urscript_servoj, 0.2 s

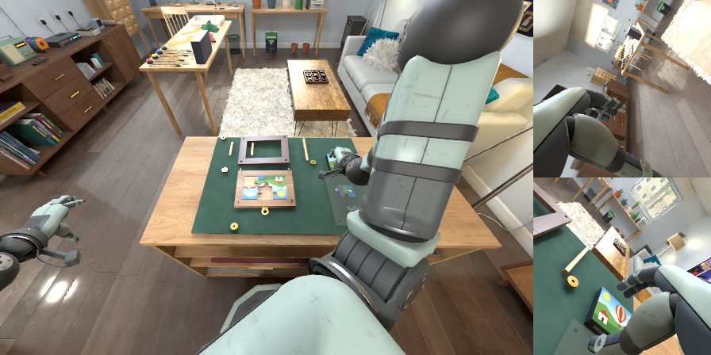R joints 155 20 -56 144 -30 46 -23, 334 -484 121, 23 -19 -95, 72 -63 30, 63, tips 13 2 104, 20 77 105, 5 77 105, -8 34 55. L joints 134 -9 -40 117 -59 33 -37, 557 261 162, 44 5 -90, -84 38 -39, 81, tips 13 10 103, 18 -89 104, 3 -89 105, -11 -90 102. Torso joints 675. Base. Head -34 52. Camera 111 -48 601, 51 -34 -79, -56 -83 0
servoj([2.6969, 0.3501, -0.9826, 2.5132, -0.5214, 0.8110, -0.4083]) # right
rq_move(57) # right
set_thumb([0.013, 0.002, 0.104]) # right
set_index([0.020, 0.077, 0.105]) # right
set_middle([0.005, 0.077, 0.105]) # right
set_ring([-0.008, 0.034, 0.055]) # right
servoj([2.3459, -0.1591, -0.6926, 2.0368, -1.0306, 0.5829, -0.6478]) # left
rq_move(0) # left
set_thumb([0.013, 0.010, 0.103]) # left
set_index([0.018, -0.089, 0.104]) # left
set_middle([0.003, -0.089, 0.105]) # left
set_ring([-0.011, -0.090, 0.102]) # left
set_torso([0.675])
set_base([0.000, 0.000, 0.0000])
set_head([-0.5891, 0.9110])

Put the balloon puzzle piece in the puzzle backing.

servoj([2.7158, 0.3840, -1.0067, 2.5035, -0.5432, 0.7999, -0.4538]) # right
rq_move(55) # right
servoj([2.3629, -0.1802, -0.6888, 2.0617, -1.0286, 0.5898, -0.6484]) # left
set_base([-0.006, -0.011, -0.0056])
set_head([-0.5881, 0.9110])
